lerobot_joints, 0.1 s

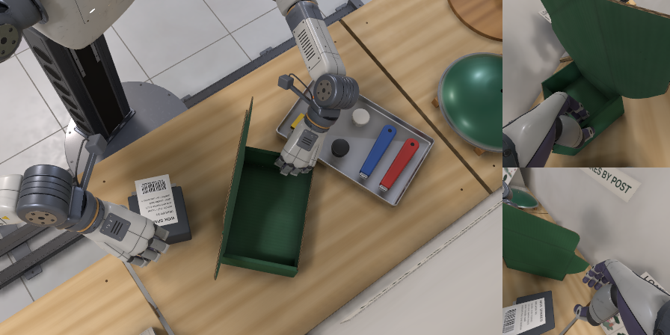R joints 7 81 0 128 76 -64 35, 450 -316 283, -3 17 -98, 99 16 0, 44, tips 15 18 124, 21 77 125, 4 76 125, -12 77 122, -28 79 109. L joints 47 20 -52 73 78 -73 -40, 545 26 68, -21 -4 -98, -21 98 0, 4, tips 16 -37 124, 20 -57 126, 4 -55 125, -12 -51 122, -28 -52 109. Torso joints 741. Base. Camera 701 -423 1238, -16 31 -94, 82 57 5
{"right_j1.pos": 7.5, "right_j2.pos": 81.3, "right_j3.pos": -0.4, "right_j4.pos": 128.4, "right_j5.pos": 76.1, "right_j6.pos": -64.4, "right_j7.pos": 34.6, "right_grip.pos": 45, "right_thumb_x.pos": 15.2, "right_thumb_y.pos": 17.8, "right_thumb_z.pos": 124.2, "right_index_x.pos": 21.0, "right_index_y.pos": 76.6, "right_index_z.pos": 125.2, "right_middle_x.pos": 4.1, "right_middle_y.pos": 76.1, "right_middle_z.pos": 125.2, "right_ring_x.pos": -12.4, "right_ring_y.pos": 77.4, "right_ring_z.pos": 121.8, "right_little_x.pos": -27.6, "right_little_y.pos": 78.5, "right_little_z.pos": 109.3, "left_j1.pos": 46.6, "left_j2.pos": 19.5, "left_j3.pos": -51.6, "left_j4.pos": 73.2, "left_j5.pos": 78.1, "left_j6.pos": -73.0, "left_j7.pos": -39.7, "left_grip.pos": 4, "left_thumb_x.pos": 15.9, "left_thumb_y.pos": -36.9, "left_thumb_z.pos": 124.2, "left_index_x.pos": 20.4, "left_index_y.pos": -57.2, "left_index_z.pos": 125.8, "left_middle_x.pos": 4.3, "left_middle_y.pos": -54.7, "left_middle_z.pos": 124.8, "left_ring_x.pos": -12.4, "left_ring_y.pos": -51.1, "left_ring_z.pos": 121.6, "left_little_x.pos": -27.8, "left_little_y.pos": -51.9, "left_little_z.pos": 109.4, "t1.pos": 740.9, "forward.pos": 0.0, "left.pos": 0.0, "turn_left.pos": 0.0}

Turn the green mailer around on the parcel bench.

{"right_j1.pos": 7.4, "right_j2.pos": 81.3, "right_j3.pos": -0.3, "right_j4.pos": 128.4, "right_j5.pos": 76.2, "right_j6.pos": -64.4, "right_j7.pos": 34.6, "right_grip.pos": 46, "right_thumb_x.pos": 15.3, "right_thumb_y.pos": 17.5, "right_thumb_z.pos": 124.2, "right_index_x.pos": 20.9, "right_index_y.pos": 76.7, "right_index_z.pos": 125.2, "right_middle_x.pos": 4.1, "right_middle_y.pos": 75.3, "right_middle_z.pos": 125.4, "right_ring_x.pos": -12.5, "right_ring_y.pos": 77.9, "right_ring_z.pos": 121.7, "right_little_x.pos": -27.0, "right_little_y.pos": 79.1, "right_little_z.pos": 109.5, "left_j1.pos": 49.7, "left_j2.pos": 17.9, "left_j3.pos": -51.9, "left_j4.pos": 65.9, "left_j5.pos": 82.9, "left_j6.pos": -79.3, "left_j7.pos": -53.0, "left_grip.pos": 0, "left_thumb_x.pos": 15.5, "left_thumb_y.pos": -59.5, "left_thumb_z.pos": 114.6, "left_index_x.pos": 20.3, "left_index_y.pos": -41.4, "left_index_z.pos": 119.2, "left_middle_x.pos": 4.1, "left_middle_y.pos": -51.0, "left_middle_z.pos": 122.9, "left_ring_x.pos": -11.7, "left_ring_y.pos": -48.9, "left_ring_z.pos": 120.4, "left_little_x.pos": -27.7, "left_little_y.pos": -51.8, "left_little_z.pos": 109.4, "t1.pos": 740.9, "forward.pos": 0.0, "left.pos": 0.0, "turn_left.pos": 0.0}
